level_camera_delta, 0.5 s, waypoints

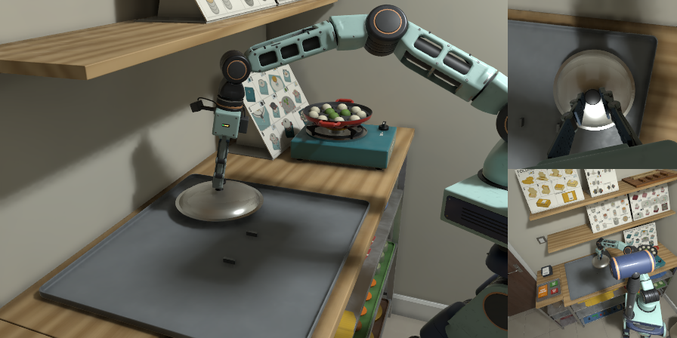R -99 500 1139, -18 98 1, 2 0 100, 34. Base. Camera 595, -1 39 92, 100 2 0

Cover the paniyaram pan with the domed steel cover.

R613461533499514499488 B500500500
